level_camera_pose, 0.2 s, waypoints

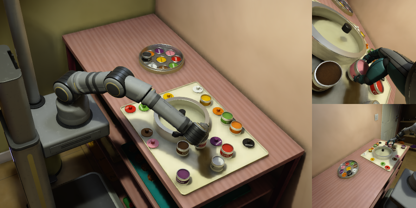R 227 1077 982, 8 98 16, 44 -18 88, 42, tips 12 13 104, 19 67 105, 3 68 105. Base. Camera 1141, 3 67 74, 100 -5 0
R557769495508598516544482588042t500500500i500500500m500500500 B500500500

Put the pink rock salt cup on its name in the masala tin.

R556758501508598516543482588028t504523495i498485498m500492499
